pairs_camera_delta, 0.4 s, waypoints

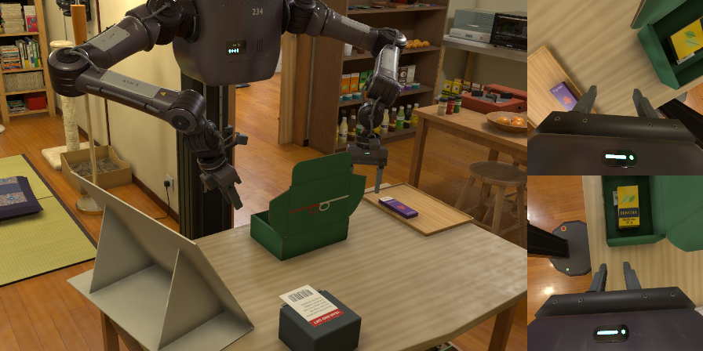R -76 65 1356, 33 75 58, 55 35 -76, 30. L 284 35 1527, -5 96 27, -100 -7 6, 66. Base. Camera 1494, 3 -92 -40

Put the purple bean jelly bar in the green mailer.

R: position x=+0 y=+0 z=+0 rotation rx=+0.0 ry=+0.0 rz=+0.0 | L: position x=+88 y=-2 z=+50 rotation rx=+0.7 ry=-23.1 rz=-10.3 grip=-3
